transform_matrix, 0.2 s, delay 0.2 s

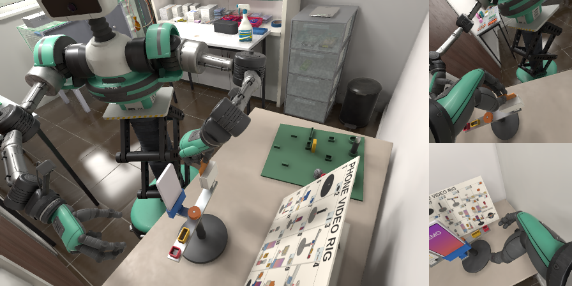R 610 163 212, -31 70 -64, 92 40 -1, 72, tips 14 3 124, 24 90 126, 6 91 125, -10 40 66, -21 39 60. L 415 347 241, -14 1 -99, 27 96 -3, 0, tips 15 -38 124, 23 -51 125, 6 -52 125, -10 -42 56, -22 -42 51. Base. Camera 869 475 721, -72 -14 -68, -7 99 -12
right matrix: -0.253 0.915 -0.313 0.610 0.591 0.402 0.699 0.163 0.766 -0.008 -0.643 0.212; gripper: 0.072; thumb: 0.014 0.003 0.124; index: 0.024 0.090 0.126; middle: 0.006 0.091 0.125; ring: -0.010 0.040 0.066; little: -0.021 0.039 0.060
left matrix: -0.954 0.267 -0.139 0.415 0.268 0.963 0.010 0.347 0.137 -0.028 -0.990 0.241; gripper: 0.000; thumb: 0.015 -0.038 0.124; index: 0.023 -0.051 0.125; middle: 0.006 -0.052 0.125; ring: -0.010 -0.042 0.056; little: -0.022 -0.042 0.051
base: 0.000 0.000 0.000

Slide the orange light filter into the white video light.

right matrix: -0.253 0.915 -0.313 0.610 0.591 0.402 0.699 0.164 0.766 -0.008 -0.643 0.212; ring: -0.009 0.040 0.066; little: -0.021 0.039 0.059
left matrix: -0.954 0.267 -0.140 0.415 0.268 0.963 0.010 0.347 0.138 -0.028 -0.990 0.223; thumb: 0.016 -0.049 0.119; index: 0.022 -0.045 0.123; middle: 0.005 -0.047 0.122; ring: -0.010 -0.042 0.057
